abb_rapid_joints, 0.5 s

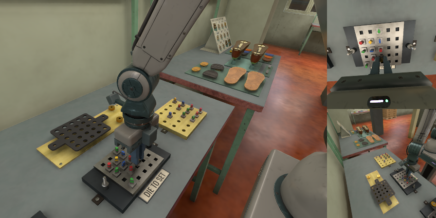R joints -11 29 8 126 -9 26 19, 443 118 67, 0 0 -100, 10 -100 0, 10. Torso joints 545. Base. Camera 208 360 448, 48 -69 -55, -78 -62 9
MoveAbsJ [-10.6,29.1,7.6,125.7,-8.6,25.7,19.5], vmax, fine, tool0;
g_MoveTo 10.2;
Set_torso [545.2];
Set_base [0.0,0.0,0.0];

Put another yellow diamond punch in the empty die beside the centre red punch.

MoveAbsJ [-11.1,30.7,7.1,125.7,-9.0,24.1,19.9], vmax, fine, tool0;
g_MoveTo 0.0;
Set_base [-0.1,0.0,0.0];
